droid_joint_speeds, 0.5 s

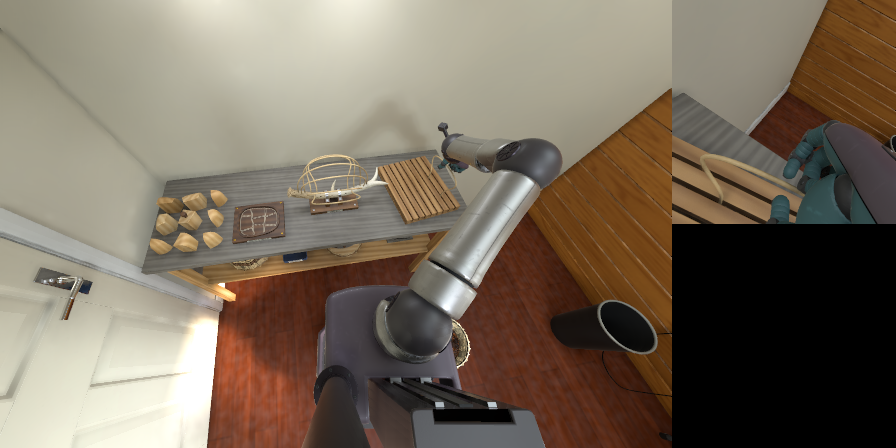R joints 39 65 28 66 101 -36 -75, 695 -314 157, 24 11 -96, 31 -95 -3, 8, tips 18 30 106, 18 64 108, 6 43 74, -10 40 66, -21 39 60. Torso joints 797. Base. Head 0 60. Camera 10 152 865, 50 0 -87, 0 -100 0

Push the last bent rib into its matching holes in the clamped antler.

[0.00, 0.00, 0.00, 0.00, 0.00, 0.00, 0.00, 1.00, 0.000, 0.005, 0.000, 0.002, -0.015, 0.000, 0.000, 0.000, 0.000, 0.000, 0.000, 0.000, 0.000, 0.000, 0.000, 0.000, 0.000, 0.000, 0.000, 0.00, 0.00]
